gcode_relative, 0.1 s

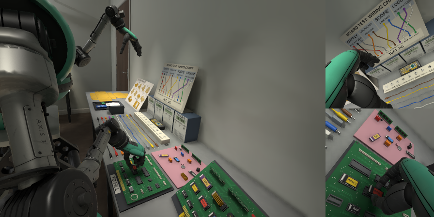R 308 -131 39, -1 -2 -100, 99 -14 0, 4, tips 15 33 124, 15 61 125, 6 44 73, -10 40 65, -21 39 58. L 450 264 498, 0 0 -100, -100 0 0, 96, tips 15 12 123, 21 -106 124, 4 -106 125, -13 -107 122, -28 -104 102. Base. Camera 79 -610 478, 56 77 -31, 82 -57 9

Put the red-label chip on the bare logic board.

T1 G91 G1 X-0.2 Y-0.1 Z-0.5 A0.0 B0.0 C0.0 S2.2
